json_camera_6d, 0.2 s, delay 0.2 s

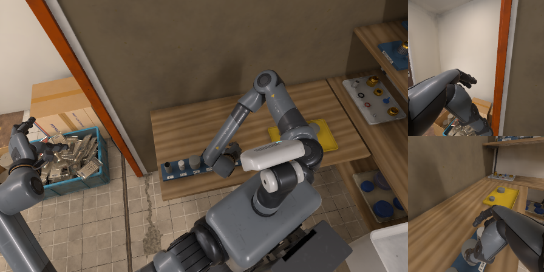R 99 63 1210, -33 -1 94, 88 -37 30, 35, tips 16 11 123, 27 81 125, 6 43 74, -13 40 66. L -452 -2 752, 14 -28 95, 81 58 5, 96, tips 17 13 122, 29 -106 123, 6 -107 125, -18 -107 121. Camera 1208, -2 -51 -86
{"right": {"position": [0.099, 0.063, 1.210], "rotation": [-0.346, -0.929, -0.127, 0.878, -0.369, 0.304], "gripper": 0.035, "thumb": [0.016, 0.011, 0.123], "index": [0.027, 0.081, 0.125], "middle": [0.006, 0.043, 0.074], "ring": [-0.013, 0.040, 0.066]}, "left": {"position": [-0.452, -0.002, 0.752], "rotation": [0.564, -0.765, -0.311, 0.814, 0.579, 0.053], "gripper": 0.096, "thumb": [0.017, 0.013, 0.122], "index": [0.029, -0.106, 0.123], "middle": [0.006, -0.107, 0.125], "ring": [-0.018, -0.107, 0.121]}}

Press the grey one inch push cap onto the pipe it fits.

{"right": {"position": [0.155, 0.046, 1.224], "rotation": [-0.008, -0.981, -0.196, 0.992, -0.032, 0.120], "gripper": 0.035, "thumb": [0.016, 0.012, 0.123], "index": [0.027, 0.082, 0.125], "middle": [0.006, 0.044, 0.074], "ring": [-0.013, 0.040, 0.066]}, "left": {"position": [-0.453, -0.002, 0.752], "rotation": [0.564, -0.765, -0.310, 0.814, 0.579, 0.053], "gripper": 0.096, "thumb": [0.017, 0.013, 0.122], "index": [0.029, -0.106, 0.124], "middle": [0.006, -0.107, 0.125], "ring": [-0.018, -0.107, 0.121]}}
